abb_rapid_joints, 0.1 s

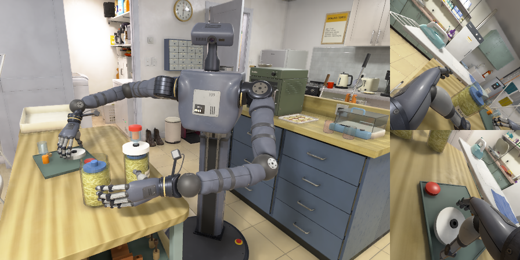R joints 108 120 -117 99 105 -52 -45, 314 -586 33, 0 0 -100, 96 29 0, 96, tips 15 -20 119, 21 111 121, 4 111 123, -12 112 119, -27 104 103. L joints 45 13 -55 74 113 -25 16, 591 -138 118, -26 -96 -9, -97 26 0, 96, tips 15 22 118, 21 -116 119, 4 -116 119, -13 -117 116, -28 -114 95. Torso joints 684. Base. Camera 1146 287 502, -91 -29 -31, -32 95 4
T_ROB_R: MoveAbsJ [108.3,119.7,-116.6,99.2,105.2,-52.1,-45.2], vmax, fine, tool0;
T_ROB_R: g_MoveTo 96.0;
T_ROB_R: Set_thumb [15.0,-20.4,118.6];
T_ROB_R: Set_index [20.9,110.9,121.4];
T_ROB_R: Set_middle [3.9,111.0,122.7];
T_ROB_R: Set_ring [-12.4,111.5,119.0];
T_ROB_R: Set_little [-27.0,103.5,102.5];
T_ROB_L: MoveAbsJ [45.3,13.4,-55.0,73.7,113.5,-24.6,16.2], vmax, fine, tool0;
T_ROB_L: g_MoveTo 96.0;
T_ROB_L: Set_thumb [14.9,21.9,117.5];
T_ROB_L: Set_index [21.0,-116.0,118.6];
T_ROB_L: Set_middle [3.9,-116.3,119.2];
T_ROB_L: Set_ring [-12.6,-116.6,115.9];
T_ROB_L: Set_little [-28.2,-113.7,95.1];
Set_torso [683.8];
Set_base [0.0,0.0,0.0];

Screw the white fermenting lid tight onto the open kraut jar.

T_ROB_R: MoveAbsJ [108.4,119.7,-117.9,98.9,105.3,-51.1,-45.9], vmax, fine, tool0;
T_ROB_R: Set_thumb [15.0,-16.8,120.3];
T_ROB_R: Set_index [21.0,108.7,122.8];
T_ROB_R: Set_middle [3.9,109.1,123.7];
T_ROB_R: Set_ring [-12.5,109.5,120.3];
T_ROB_R: Set_little [-27.6,106.5,100.4];
T_ROB_L: Set_thumb [14.9,21.9,117.0];
T_ROB_L: Set_index [20.9,-116.1,118.1];
T_ROB_L: Set_middle [3.9,-115.9,119.7];
T_ROB_L: Set_ring [-12.7,-117.4,115.3];
T_ROB_L: Set_little [-28.2,-114.2,94.6];
